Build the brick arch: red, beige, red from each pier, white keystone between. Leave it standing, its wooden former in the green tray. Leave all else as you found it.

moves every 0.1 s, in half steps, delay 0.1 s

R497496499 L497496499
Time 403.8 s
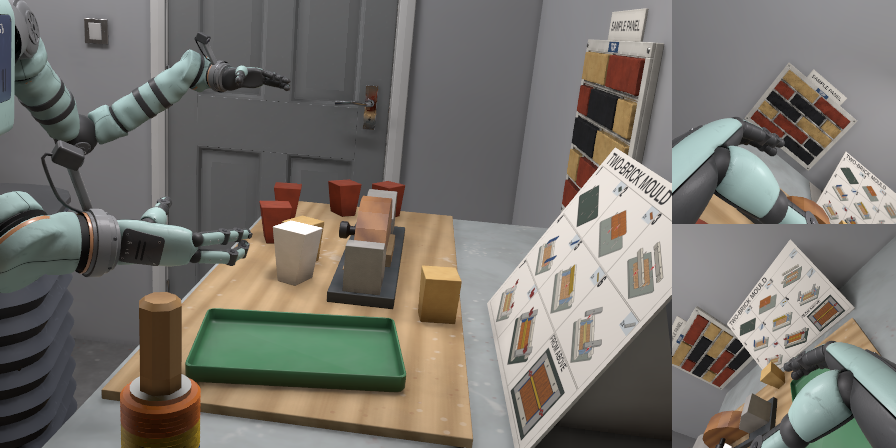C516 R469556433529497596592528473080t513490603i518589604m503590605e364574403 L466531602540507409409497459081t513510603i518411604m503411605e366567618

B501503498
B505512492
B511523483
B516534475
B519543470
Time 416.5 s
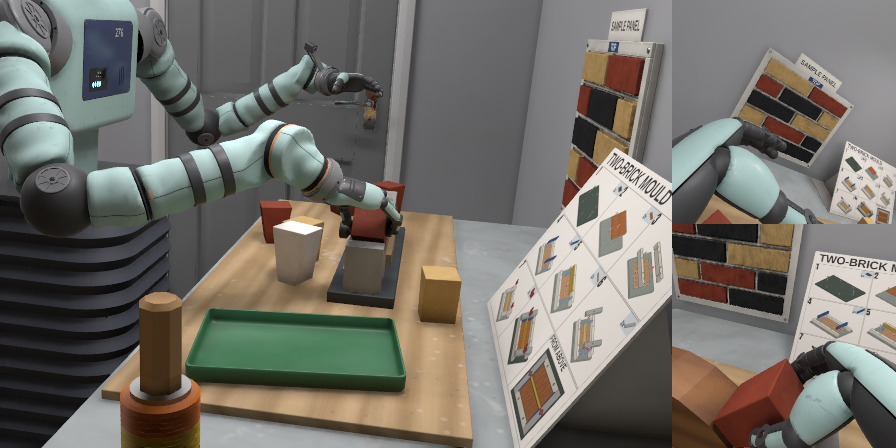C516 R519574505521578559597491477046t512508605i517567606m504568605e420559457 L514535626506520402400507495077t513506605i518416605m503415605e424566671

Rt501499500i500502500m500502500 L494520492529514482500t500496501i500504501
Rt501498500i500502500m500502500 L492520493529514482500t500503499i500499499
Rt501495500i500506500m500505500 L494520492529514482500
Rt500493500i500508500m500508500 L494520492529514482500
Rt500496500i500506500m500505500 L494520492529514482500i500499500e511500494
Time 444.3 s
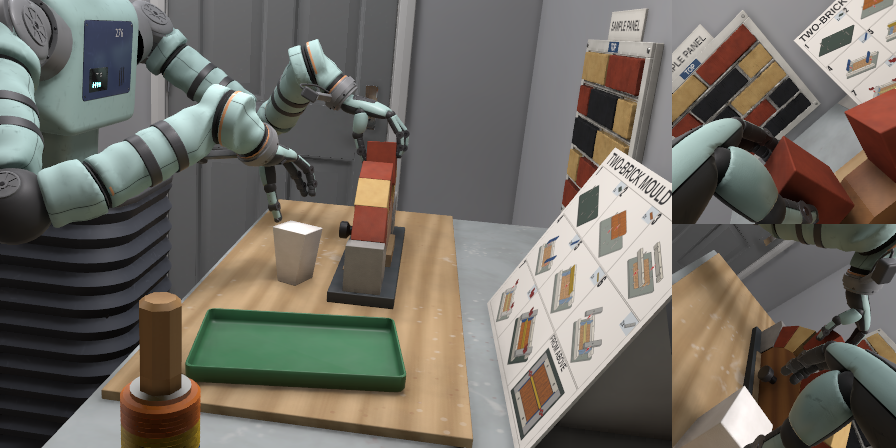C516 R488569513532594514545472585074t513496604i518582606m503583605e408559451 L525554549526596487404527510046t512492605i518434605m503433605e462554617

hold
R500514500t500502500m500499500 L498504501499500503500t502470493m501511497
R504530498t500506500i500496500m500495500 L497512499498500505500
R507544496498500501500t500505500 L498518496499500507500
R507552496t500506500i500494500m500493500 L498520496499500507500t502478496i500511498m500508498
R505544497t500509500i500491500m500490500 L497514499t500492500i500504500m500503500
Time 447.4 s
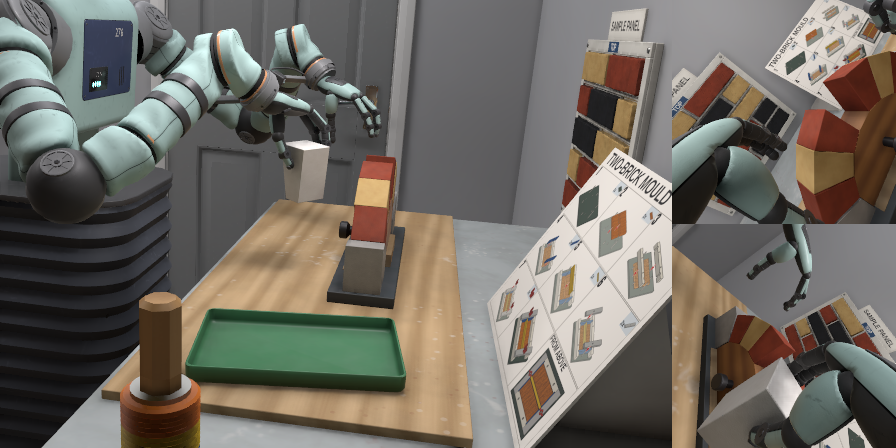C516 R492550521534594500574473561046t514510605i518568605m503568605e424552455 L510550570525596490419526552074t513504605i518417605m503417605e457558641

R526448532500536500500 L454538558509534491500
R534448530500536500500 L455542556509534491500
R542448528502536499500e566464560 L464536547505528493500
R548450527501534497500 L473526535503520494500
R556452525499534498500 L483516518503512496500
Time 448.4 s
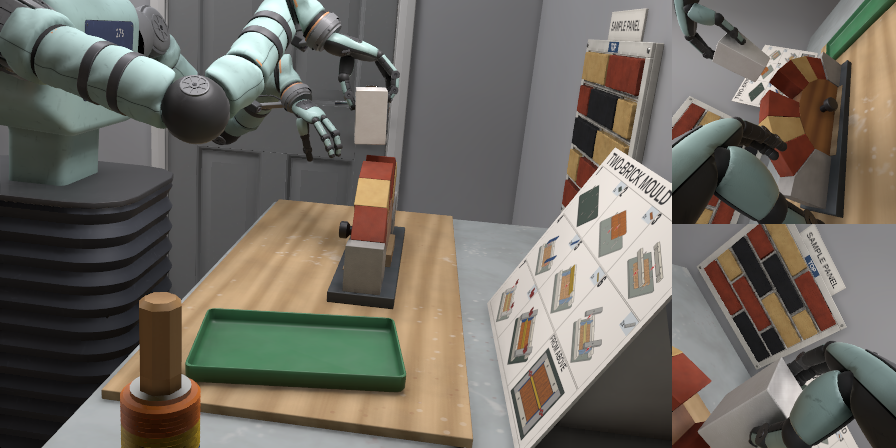C516 R519530536526594478596473501046t513510605i518568605m503568605e456531487 L497563588532594488446528579074t513504605i518417605m503417605e437563665

R510566502
R501552497
R495530496502500499500
L497496499
hold
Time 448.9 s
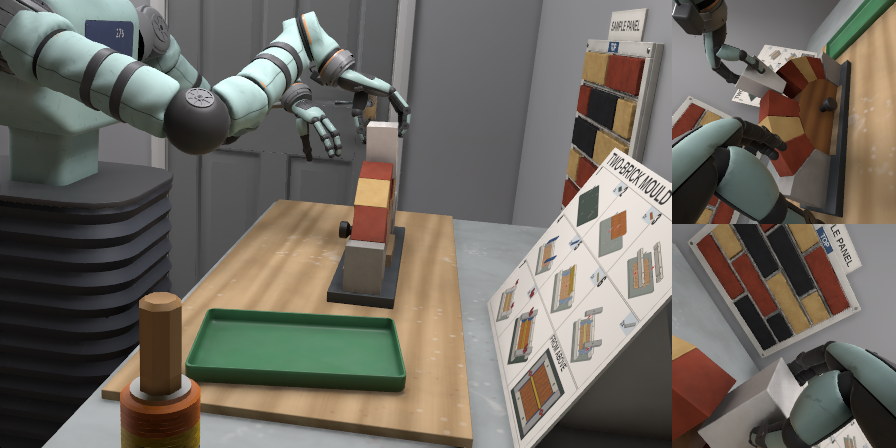C516 R523544537524594476596473492046t513510605i518568605m503568605e454537489 L497563588532594488446528579074t513504605i518417605m503417605e437563665

hold
hold
hold
hold
R495494496 L495496496
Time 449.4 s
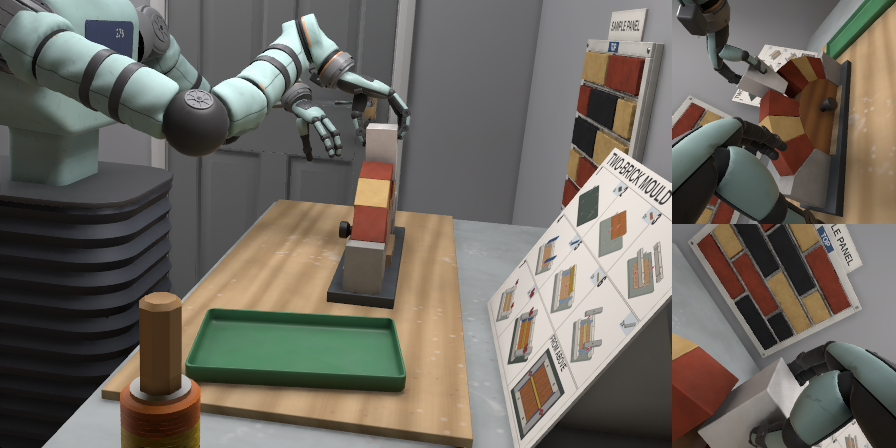C516 R523545537524594476596473492046t513510605i518568605m503568605e454537489 L497563588532594488446528579074t513504605i518417605m503417605e437563665

R495494496
hold
hold
R497506499501500502500
R497518499502500504500
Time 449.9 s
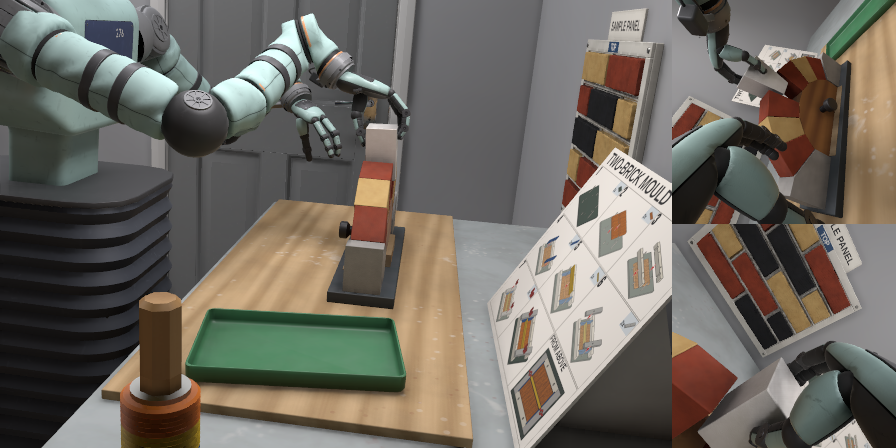C516 R523545536524594476596473492046t513510605i518568605m503568605e454537489 L497563587532594488446528579074t513504605i518417605m503417605e437563665

R497524499501500506500
R497524499501500506500e498502496
R497520499502500504500
R496514497t500521496i500488498m501492498
R495510498t500507500i500496500m500497500
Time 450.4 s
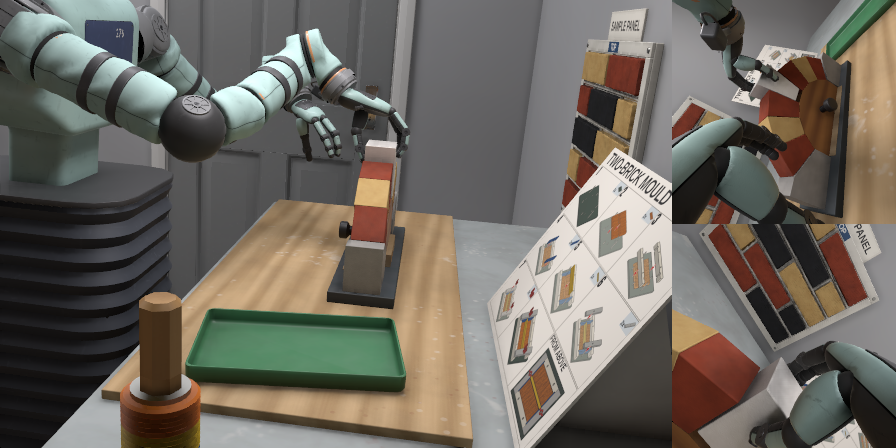C516 R523552537520595477597478492046t513510605i518568605m503568605e453539488 L497563587532594488446528579074t513504605i518417605m503417605e437563665

R496506497t500499500i500501500m500501500
hold
Rt499499500i500502500m500502500
Rt499499500i500503500m500503500
Rt499494499i500506500m500506500 L499498498
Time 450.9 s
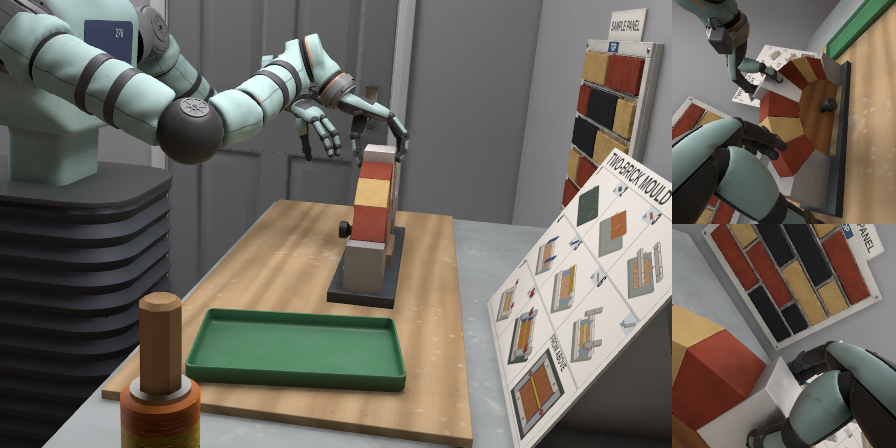C516 R523554537520595477597478492051t514506605i518570605m503570605e453540488 L497563587532594488446528579074t513504605i518417605m503417605e437563665

Rt499492499i500507500m500507500
Rt500495500i499504500m500504500
Rt500499500 Lt500499500i500501500m500501500
R496484500t500496500i500506500m500506500 L499500489504504498500t500493500i500507500m500506500
R496468500 L500504475508510494500t500488500i500512500m500512500
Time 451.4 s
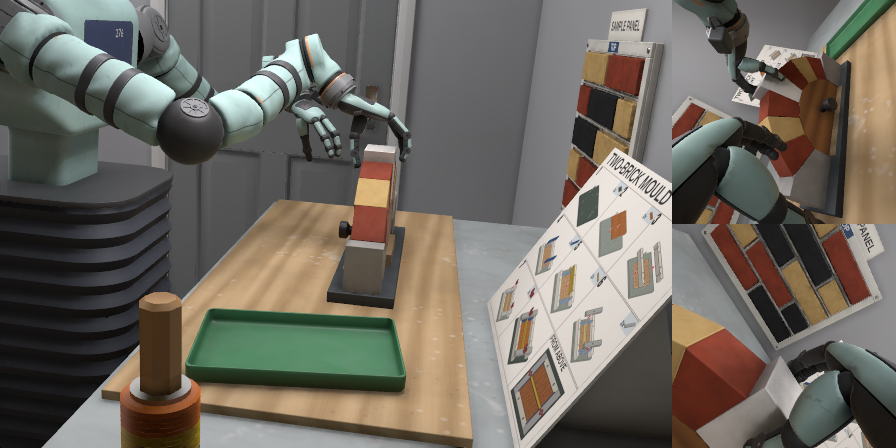C516 R523554536520595477597478492064t513500604i518577606m503577605e453540488 L497563587532594488446528579072t513503605i518418605m503418605e437563665

R486452487505498497500t500496500 L501510459513516491500t500489500i500511500m500512500
R470440464511496494500 L503514446518522488500t500496500i500503500m500501500
R450452440516496492500 L503516437521524484500t500501500i500501500m500501500
R437472420518496488500e451524408 L501516434519526481500t500497500i500502500m500503500
R432486414520496487500 L502518436519526481500t500487499i499509499m500506499
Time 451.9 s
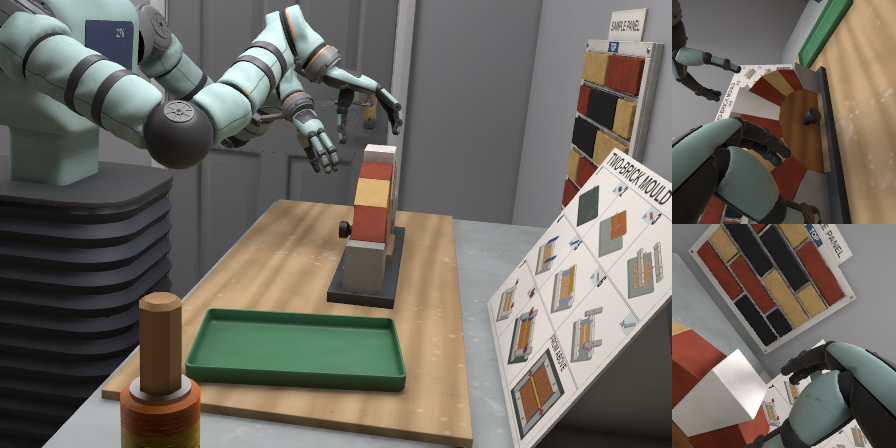C516 R516542528526596487596473493074t513496604i518582606m503582605e450540480 L499567575541591496464520591053t513494605i518429605m503428606e444563657

R434490419519496490500 L502518436518524479500t500501500i500501500m500501500
R449492439514496492500 L503520437516524478500t500501500i500499500m500501500
R465496460511498494500 L504520439516524478500
R481498481 L504520439513524477500
L503520437510526476500
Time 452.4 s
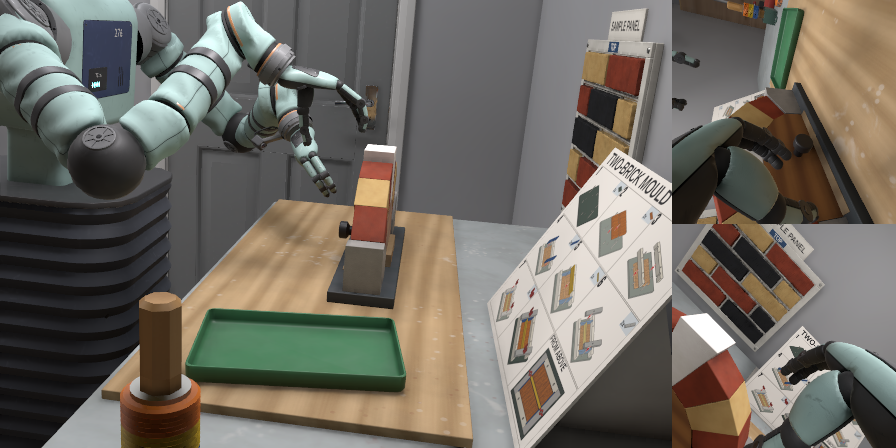C516 R503540512534594502594466491074t513496604i518582606m503582605e434546459 L501573557558582499490508599046t513490605i518432605m504432605e450564645

R498498501500500500500 L504522439509524475500
L505522441508522473500
L502516449504520478500
L499510464501514486500
R498496501 L500504482500508491500m500499500
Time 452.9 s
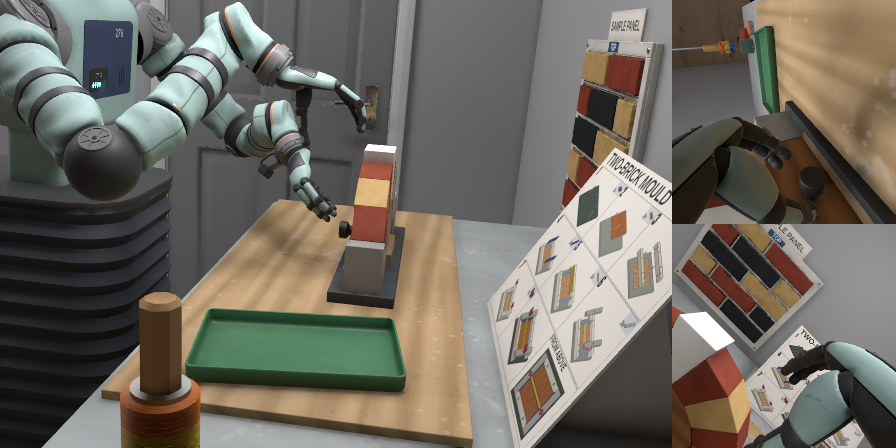C516 R502540511534594502594466491074t513496604i518582606m503582605e433546458 L503579541573567491511500599046t513490605i518431605m504432605e453564635

hold
L498498501
L498498501500500500500
L498496501
hold
L497496504
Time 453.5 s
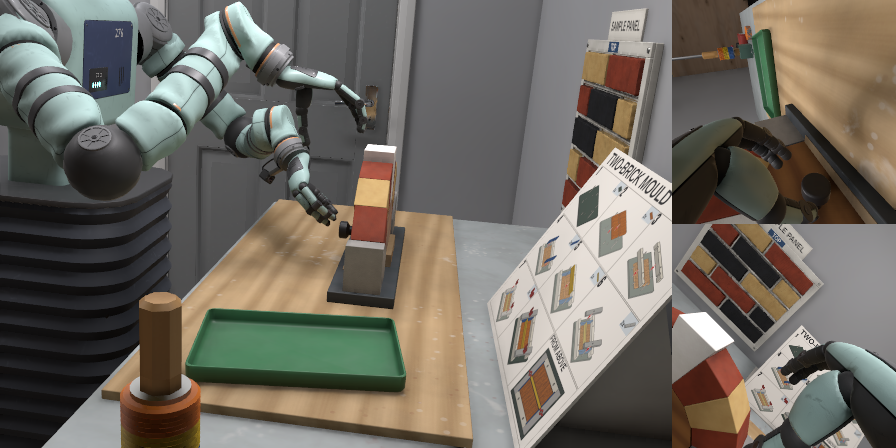C516 R502540511534594502594466491074t513496604i518582606m503582605e433546458 L503580539575565490514500599046t513490605i518431605m504431605e453564634

R497498504 L498496505
R498498505
hold
hold
L507504501t500499500i500501500m500501500
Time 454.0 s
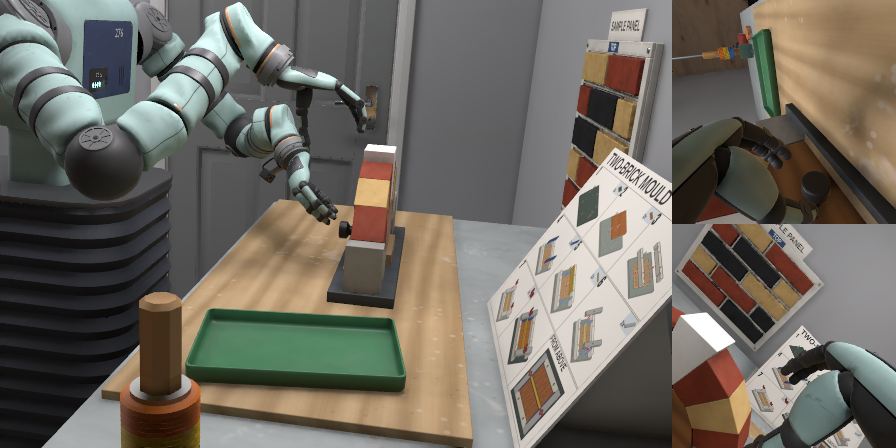C516 R503541512534594502594466491074t513496604i518582606m503582605e433546458 L503579539575565490514500599046t513490605i518431605m504431605e453564634

L517514498t500497500i500502500
R498496501 L521518498t500490499i500507500m500503500
L522518499t500496500i500504500m500505500
L520516499t500493500i500508500m500509500
L517514498t500497500i500505500m500511500
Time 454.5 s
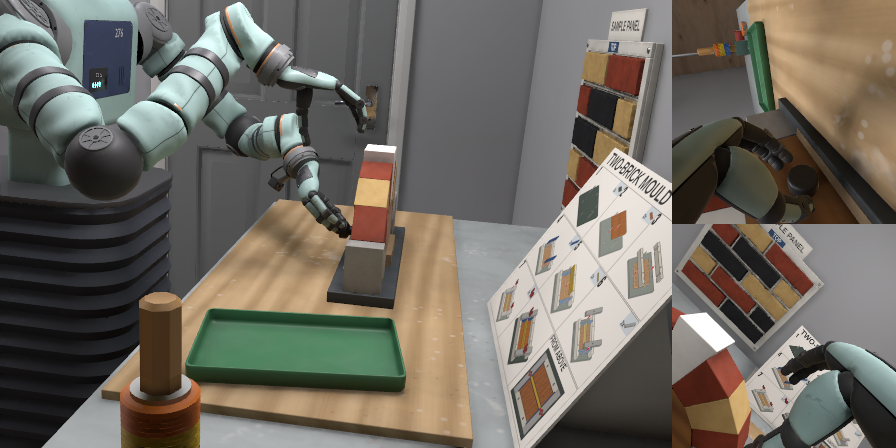C516 R503540512534594502594466491074t513496604i518582606m503582605e433546458 L508584539575565490514500599036t513484604i518436605m504434605e454564633

L509506500t500496500i500505500m500505500
Lt500496500i500505500m500504500
Lt499500500i500502500m500501500
Lt501487497i500508498m500505499
Lt502475491i499516494m500508496
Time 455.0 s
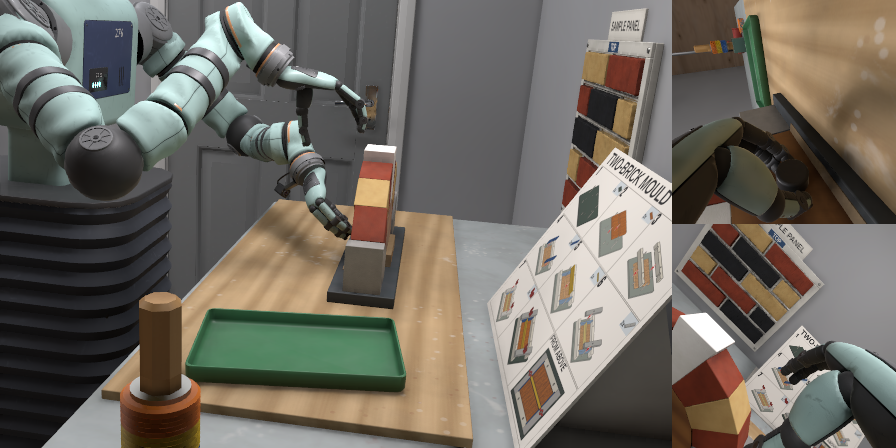C516 R503540512534594502594466491074t513496604i518582606m503582605e433546458 L511586538575565490514500599025t513481605i518442606m504444605e455563632

Lt503471489i499519493m500509496
Lt503476491i499517494m500505498
L496496500i499518494m500505499
Lt503481494i499515496m500503500
Lt502487497i499510498m500501501
Lt502488497
L497498499t502490498i499509498m501500500
L491498500t501494499i500506499m501499500
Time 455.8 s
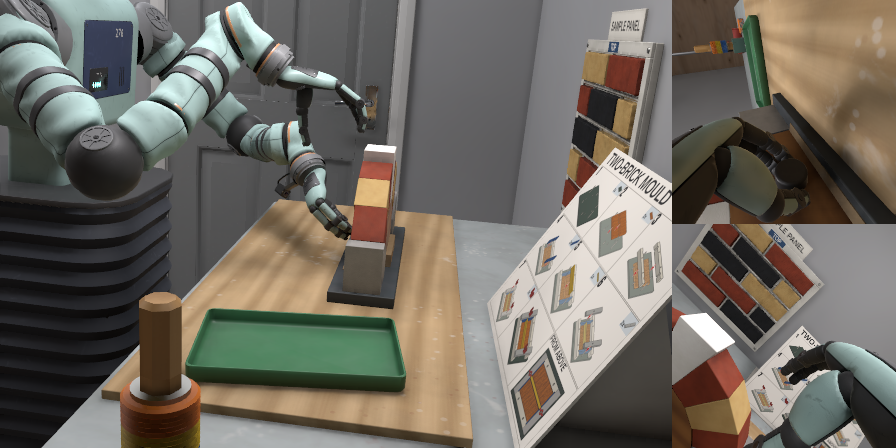C516 R503540512534594502594466491074t513496604i518582606m503582605e433546458 L511586538575565489514500599020t513478604i518443606m503448605e455563633

L480498501501498502500t501495499i500505499e487512498
L472498503t502496499i500504499
L464494505i499502499m500502499
L464494505
L469496505t500492499i499504499m500503499
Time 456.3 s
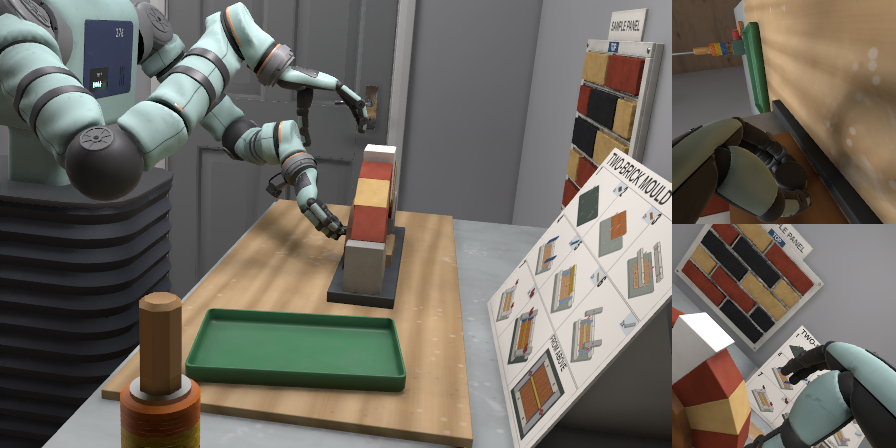C516 R503540511534594502594466491074t513496604i518582606m503582605e433546458 L506586539574566490513500599023t513480604i518444605m504445606e451566633

L471498504t501489497i500507498m500505498
L469498505t501486497i500509498
L469500505499500498500t501487497m500506498
L471504504
L475510504499500494500t501489497m500505498
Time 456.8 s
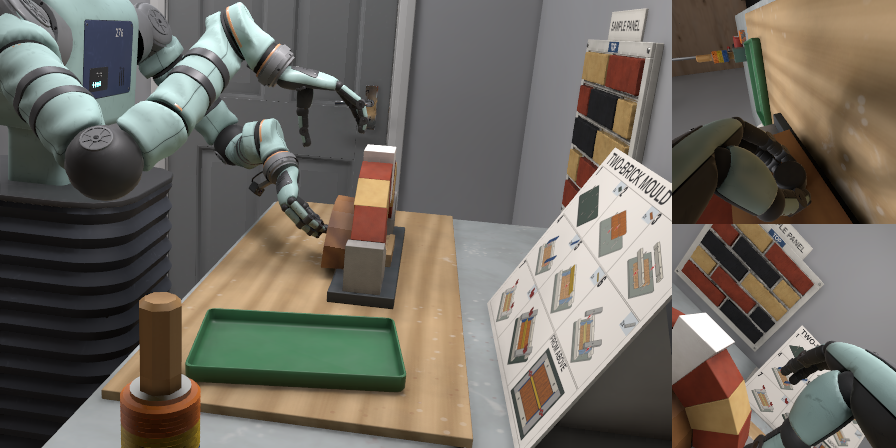C516 R503540512534594502594466491074t513496604i518582606m503582605e433546458 L498587540575566490513500599021t513478604i518444605m503446606e447570635

L483516502499500489500t500490498i499507498
L488518502498500488500t500491498i499506498m500503498
L490520503498500488500t500492498
L492520502499500489500
L494516501500500491500t501491498
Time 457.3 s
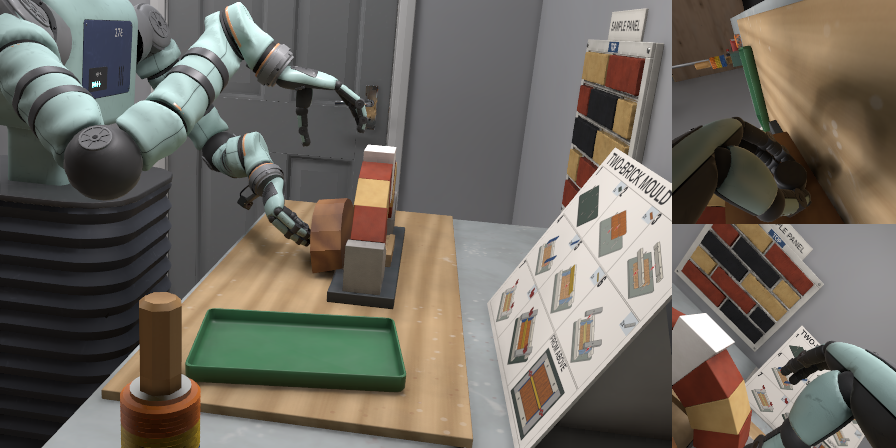C516 R503540512534594502594466491074t513496604i518582606m503582605e433546458 L494591541580559490513500599021t513479604i518444605m503447605e440574636

L496510502499500494500t500495499i500503499m500501500
L498502501t499500500i500500501m500500501
Lt500501500i500499500m500499500
Lt500502500i500499500m500498500
Lt500502500i500498500m500497500
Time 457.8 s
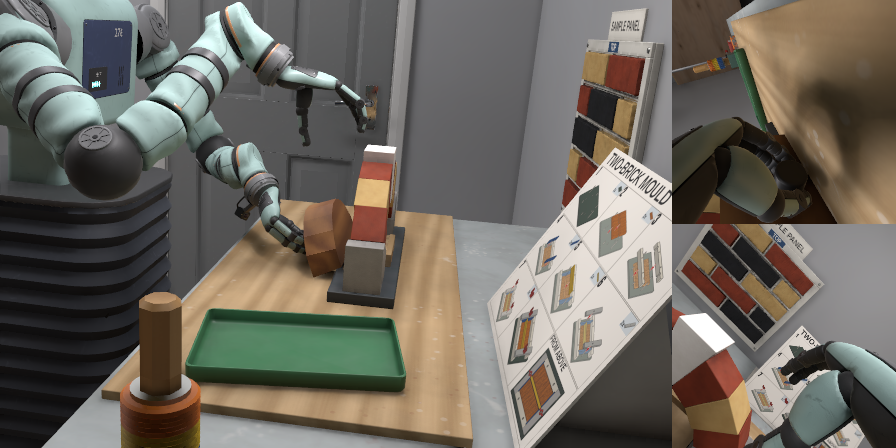C516 R503540512534594502594466491074t513496604i518582606m503582605e433546458 L493594540583555489513500599023t513480604i518442606m503446605e437576636

Lt500503500i500497500m500496500
Lt500508500i500492500m500490500
Li500492500m500489500
hold
hold
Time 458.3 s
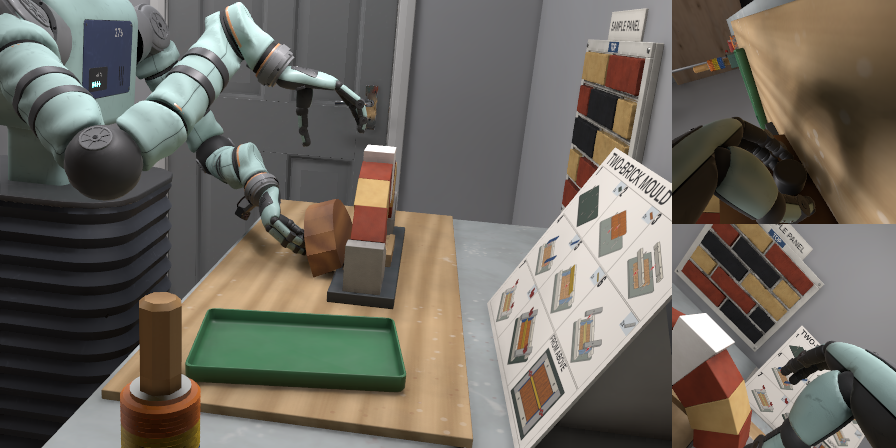C516 R503540512534594502594466491074t513496604i518582606m503582605e433546458 L493594540583555489513500599038t513487604i518435606m503436605e438576636

Lm501499500
hold
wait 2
L486486503t500505500i500495500m500495500
R497498504 L472474506t500511500i500489500m500489500
R494508510502500499500 L459458517501498502500t500514500i500486500m500486500
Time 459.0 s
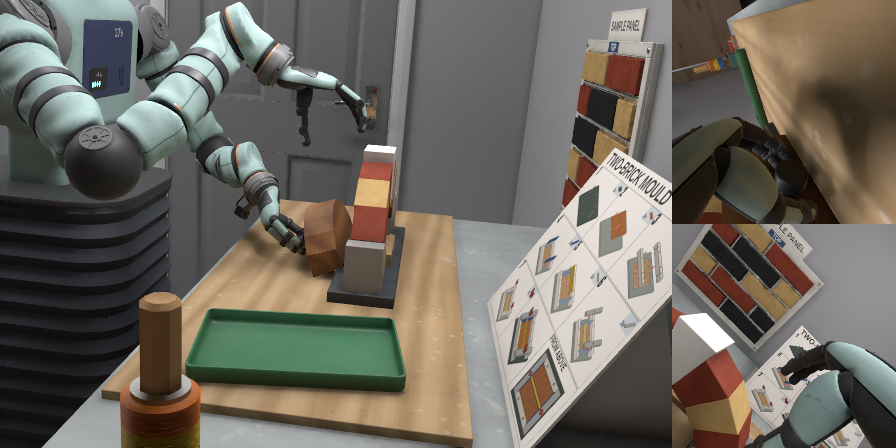C516 R503540512534594502594466491074t513496604i518582606m503582605e433546458 L492593541583555489513500599045t513490604i518431606m504432605e437576637

R491520521505500497500 L452444530499496507500
R487538539509498495500 L468440551498492517500
R484554551512498493500 L489442574497486524500m500498500
R482564560514498492500 L511452585496484527500
R481570562514498492500 L525462589494482528500
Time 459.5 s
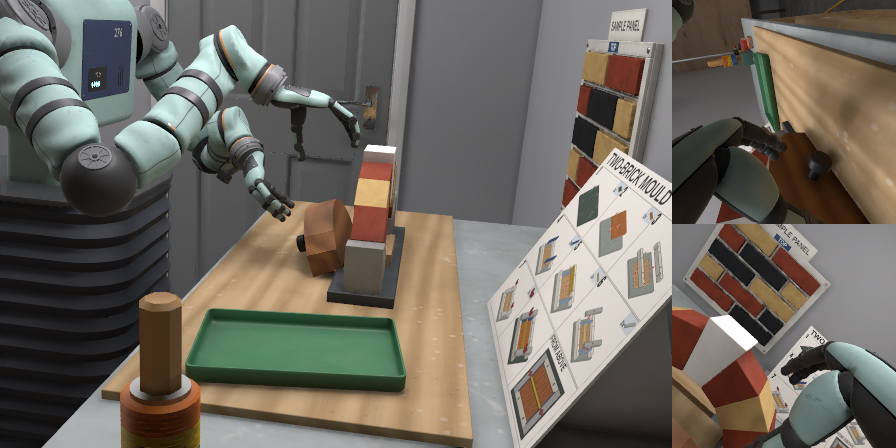C516 R500549519537593508593464490074t513496604i518582606m503582605e430554462 L484580552577564493507502600073t513504604i518418606m504418605e435576643

R482566560514498492500e472546524 L529464589493482529500
R483558552514500492500e475536520 L531466588491482530500
R485544540512500496500 L530466586488480529500
R488526524508498498500 L530466586487480527500e499462557
R494510510 L529468584487480527500e495462555
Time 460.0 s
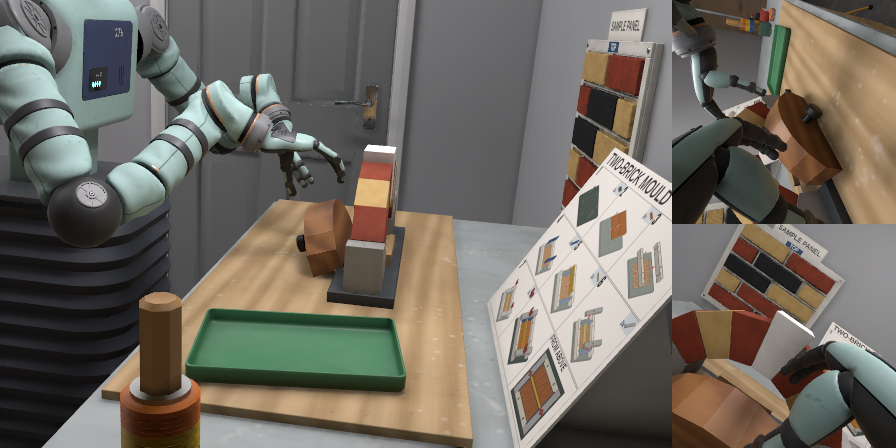C516 R496566534542588520590460486074t513496604i518582606m503582605e423566468 L491571576557582498488510599074t513504604i518418606m504418605e437567660

R497502504 L528468582486480525500e491460555
R498498501 L526470579486482521500e488462550
L521474570487484518500e486468542
L517480552490488515500e490476528
L511486533494492510500
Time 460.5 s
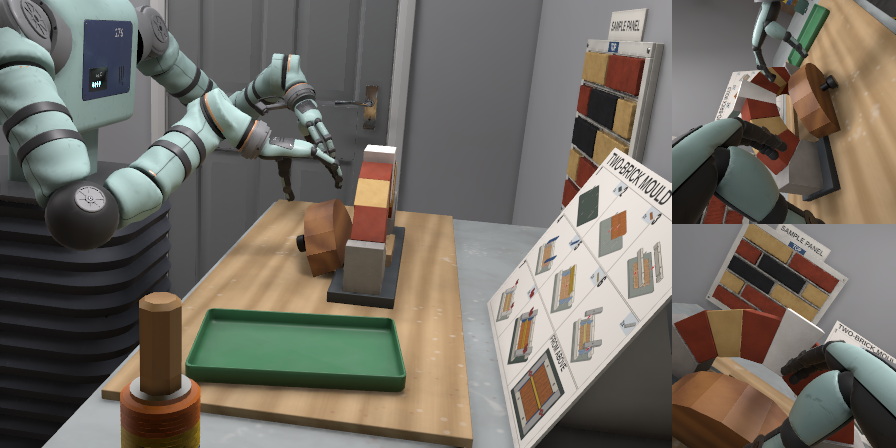C516 R496568536543588522590460486074t513496604i518582606m503582605e422567469 L498564598538593494469518593074t513504604i518418606m504418605e434557674

L504492516497494504500
L499494503498498501500
hold
hold
hold
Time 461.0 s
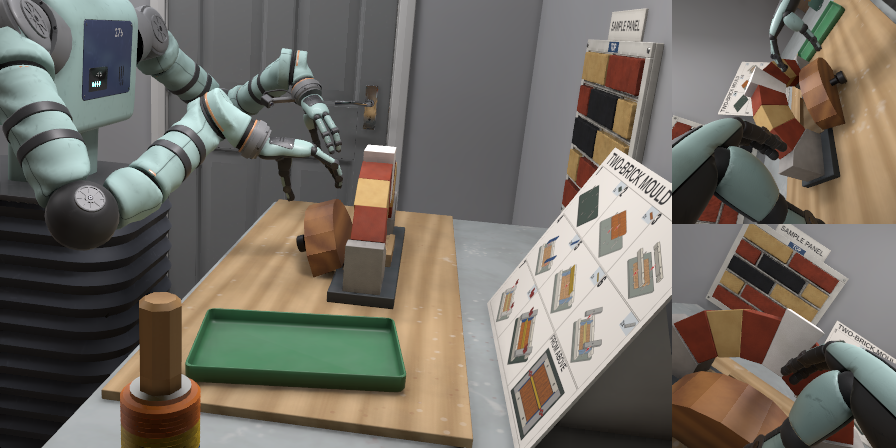C516 R496568536543588522590460486074t513496604i518582606m503582605e422566469 L500562603533594492464520591074t513504604i518418606m504418605e433554676

hold
R498498496 L496498497
L498498496
L498498496
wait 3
R504512503t500506500i500496500m500495500
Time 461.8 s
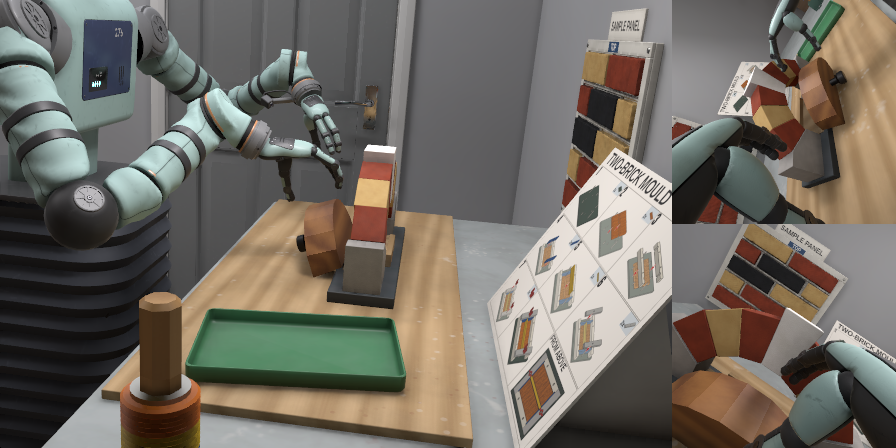C516 R496568536543588522590460486074t513496604i518582606m503582605e422566469 L500563602533594492464520591074t513504604i518418606m504418605e433554676

R510528506
R516540509i500496500
R517546511499502498500t500508501i500495501m500498500
R515540510t500503500i500499500m500498500
R509528509t500507500i500495500m500493500e505500504
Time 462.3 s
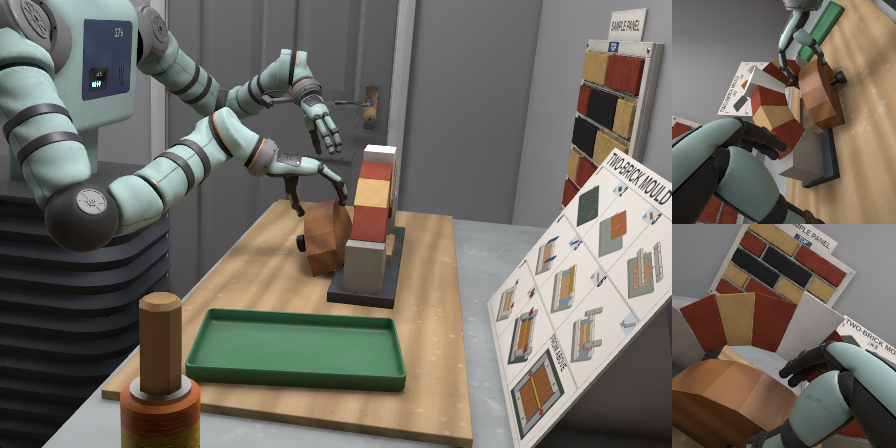C516 R500577538543588521590459485062t513503605i518577606m503577605e421568471 L500563602533594492464520591074t513504604i518418606m504418605e433554676

R504512503t500510500i500492500m500488500e506496499
Ri500491500m500489500
Rt500498500i500492500m500495500
Rt500508499i500498499m500497499
R497496499t501523496i499490498m500493498
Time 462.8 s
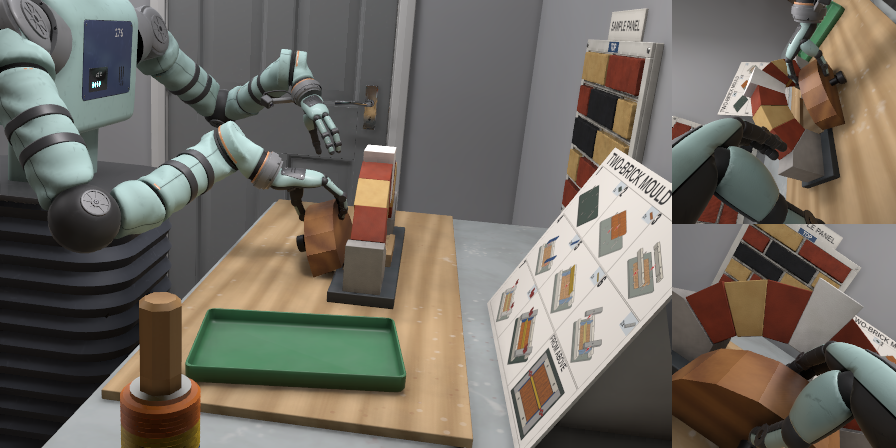C516 R501581539543588521590459485047t513508605i518568606m503568606e422568471 L499563602533594492464520591074t513504604i518418606m504418605e433555676

R493482499t503537490i499482496m500489497
R487462500501502502500i499481496m500488496
R478440498501506502500t503538488i500477495m501484496
R472424494501510502500t503537488
R466412479501514506500t502535490i500479496m501485497e511506528
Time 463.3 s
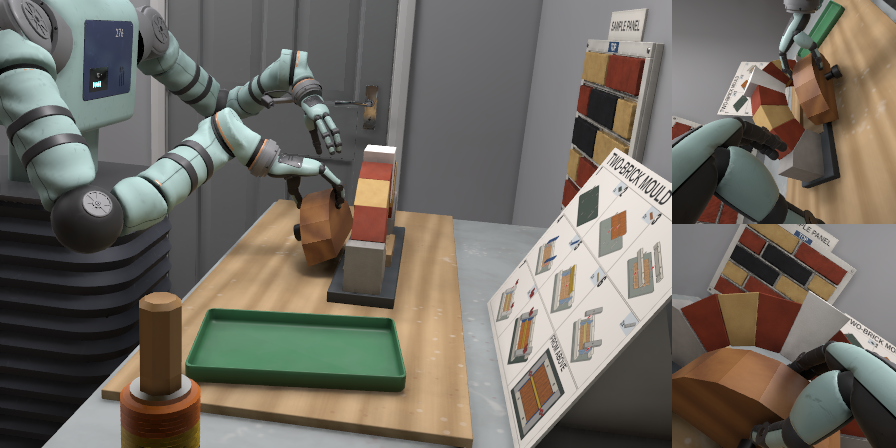C516 R499574539542588520590460483044t513511605i517567605m503568605e422569473 L500563602533594492464520591074t513504604i518418606m504418605e433555676

R464408462502520508500t502531492i499482497m500487497e512508535
R465418442502526508500t501527494i499485498m500488498e504516541
R466432423501530511500t501522496i500488499m500490498e499524548
R470446410502532512500t501519497i500490499m500491498e496524552
R473458403504534512500t501517497i500492499m500492498
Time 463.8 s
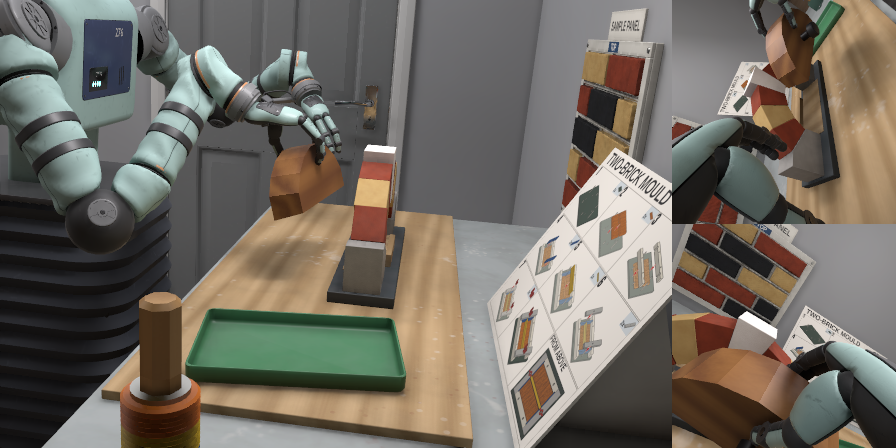C516 R490553526539591514588468465044t513510605i518567606m503568606e423573483 L500563602533594492464520591074t513504604i518418606m504418605e433554676

R479468400507534512500t501516498
R484476398507536512500t501521496i500490498m501491498
R487486396506536511500t502528494i500485497m501488497e511498533
R494496395506536511500t502532492i499483497m501487497e512494505
R502506393507536510500t502533491e509492484
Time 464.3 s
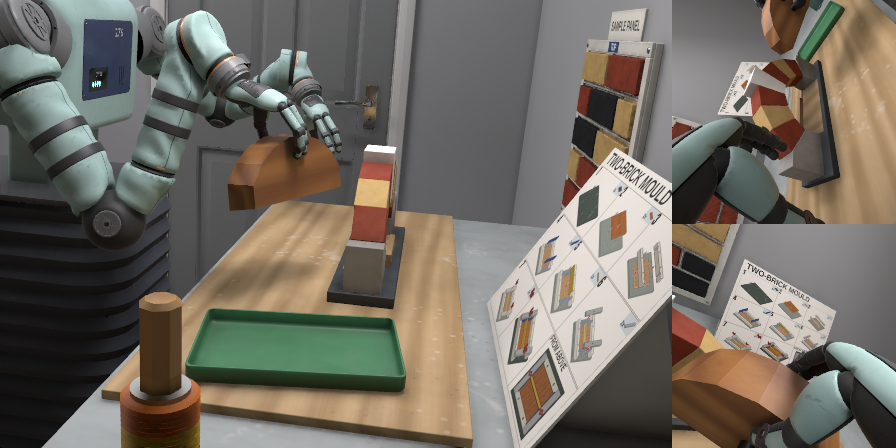C516 R485547499532594509575481437044t513510605i518567605m503567606e423576498 L500563602533594492464520591074t513504604i518418606m504418605e433554676

R506514392509534509500i499483497e504492461
R513522396509532509500t502531492e496492441
R517530400508532507500t502529493i500484497
R521536403509532504500t502527494i500485498m500488497
R523540404509530504500t502524495i500487498m500489497
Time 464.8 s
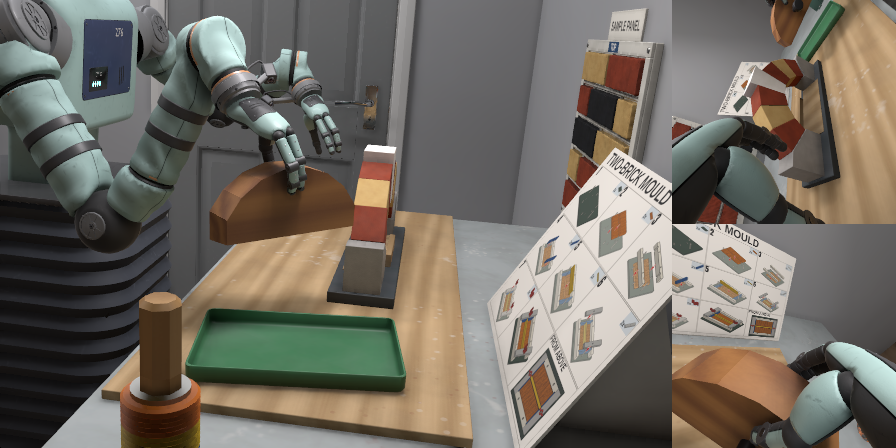C516 R488553471526596509553494416044t513511605i517567605m504567606e423574487 L500563602533594492464520591074t513504604i518418606m504418605e433554676

R524542405509530504500t501523495i500488498e484482432
R524542408511530503500t501521496i500489498m500490497e487478437
R519544417510526502500
R516546432507520501500m500490498
R508542460502512499500t501524496i499488499
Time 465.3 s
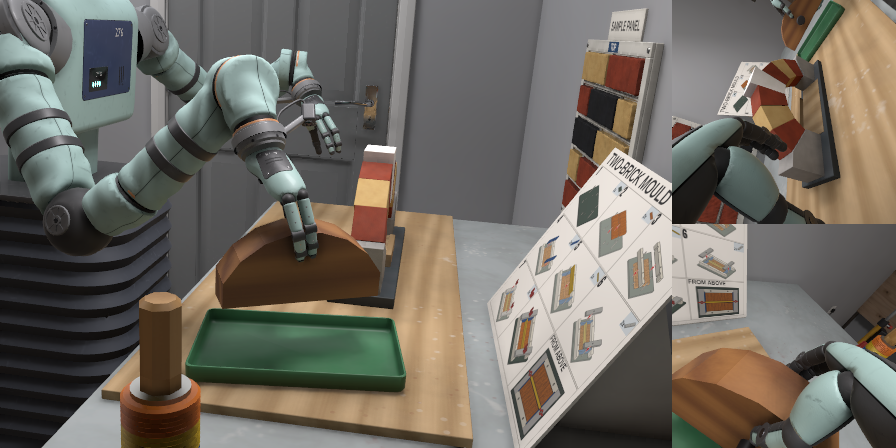C516 R495566446524596512529505405044t513510605i518567605m503568605e420569471 L500563602533594493464520591074t513504604i518418606m504418605e433554676

R500532484499506498500t502525494i499487498m500489497
R498516496t502526494i500486498
Ri500485498m501488497
Rt502528493i500484497m501487497
hold
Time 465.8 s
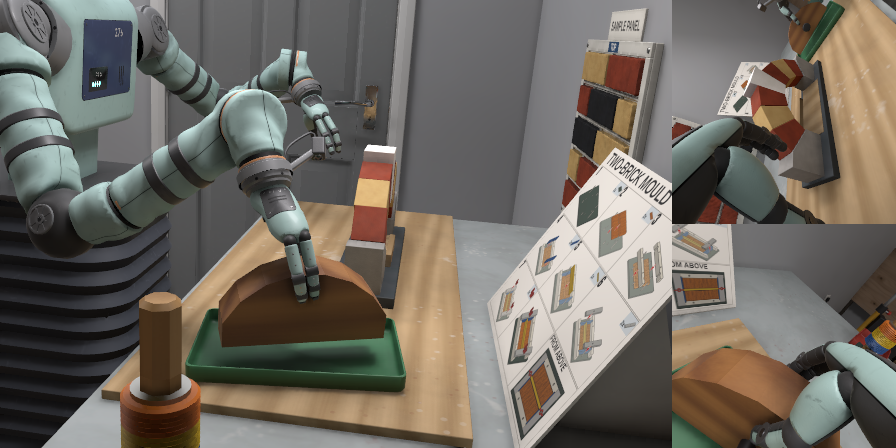C516 R497574441525596512524506403044t513511605i518568605m503568605e417569467 L499563602533594493464520591074t513504604i518418606m504418605e433554676

hold
Rt502527494
R496494502
Rt501525494i500486498m500488497
Rt501524495i500487498m500489497
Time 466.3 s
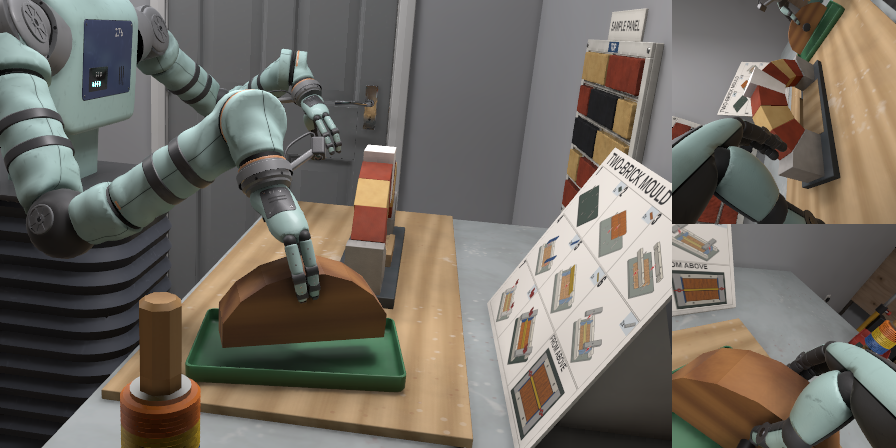C516 R497574441525596512524506403044t513511605i518567605m503568605e416569467 L500563602533594493464520591074t513504604i518418606m504418605e433554676

hold
Rt501523495i500488498
R498492501
R498498501
R496510502t502524495i499487498
R496518502501500502500t502526494
